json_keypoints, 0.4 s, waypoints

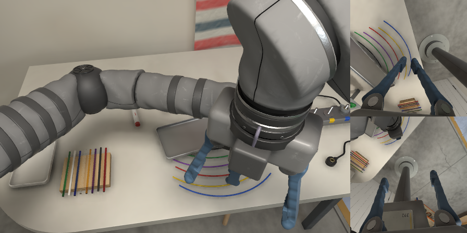R 327 -94 1165, 0 0 -100, 5 -100 0, 124. L 501 -57 911, 0 0 -100, -99 -17 0, 14. Camera 141 -109 1510, 57 35 -74, 51 -86 -2
{"right": {"points": [327.0, -94.1, 1284.6, 323.5, -22.1, 1164.6, 330.2, -166.0, 1164.5]}, "left": {"points": [501.2, -57.4, 1030.6, 484.2, -59.9, 910.6, 517.5, -54.1, 910.5]}}

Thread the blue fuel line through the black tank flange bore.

{"left": {"points": [509.5, -73.3, 968.7, 496.6, -84.9, 848.8, 522.0, -62.6, 848.7]}}
